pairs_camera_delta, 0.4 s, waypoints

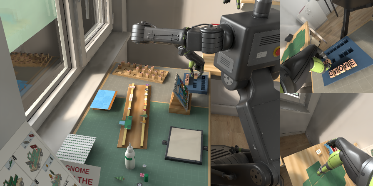R 514 -497 1666, -1 84 54, -39 -50 77, 96, tips 15 -12 123, 21 106 124, 4 106 125, -13 107 122, -28 104 102. L 308 -98 1647, 0 84 54, -98 -11 16, 5, tips 15 -34 124, 16 -62 125, 7 -45 63, -10 -43 56, -22 -42 51. Base. Camera 853, 1 -84 -55

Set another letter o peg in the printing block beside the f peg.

R: position x=+0 y=+0 z=+0 | L: position x=+0 y=-2 z=-1 grip=+3 thumb thumb_x=+0 thumb_y=+4 thumb_z=+0 index index_x=+0 index_y=-3 index_z=+0 middle middle_x=+0 middle_y=+1 middle_z=+0 ring ring_x=-1 ring_y=+0 ring_z=+1 little little_x=+0 little_y=+0 little_z=+0 | base forward=+0 left=+0 turn_left=+0.0
